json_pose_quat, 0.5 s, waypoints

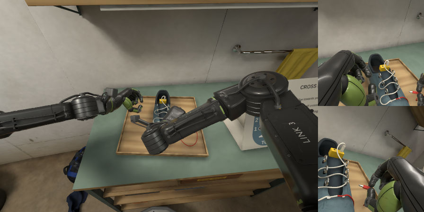R 474 -58 119, 47 -18 -87, 71 -51 48, 0, tips 16 37 106, 19 53 109, 7 45 64, -10 43 57, -22 41 51. L 499 79 178, 11 -71 -70, -99 1 -17, 5, tips 17 -33 107, 18 -62 108, 7 -43 74, -10 -40 66, -22 -39 59. Base. Camera 104 3 571, 71 1 -71, 2 -100 0
{"right": {"position": [0.474, -0.058, 0.119], "rotation": [0.193, 0.853, 0.453, 0.170], "gripper": 0.000, "thumb": [0.016, 0.037, 0.106], "index": [0.019, 0.053, 0.109], "middle": [0.007, 0.045, 0.064], "ring": [-0.010, 0.043, 0.057], "little": [-0.022, 0.041, 0.051]}, "left": {"position": [0.499, 0.079, 0.178], "rotation": [0.215, 0.626, -0.676, 0.324], "gripper": 0.005, "thumb": [0.017, -0.033, 0.107], "index": [0.018, -0.062, 0.108], "middle": [0.007, -0.043, 0.074], "ring": [-0.010, -0.040, 0.066], "little": [-0.022, -0.039, 0.059]}, "base": [0.000, 0.000, 0.000]}

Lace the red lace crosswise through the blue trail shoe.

{"right": {"position": [0.501, -0.018, 0.095], "rotation": [0.215, 0.805, 0.517, 0.193], "thumb": [0.021, 0.057, 0.094], "index": [0.024, 0.033, 0.091], "middle": [0.007, 0.045, 0.063]}, "left": {"middle": [0.006, -0.043, 0.075], "little": [-0.021, -0.039, 0.059]}}
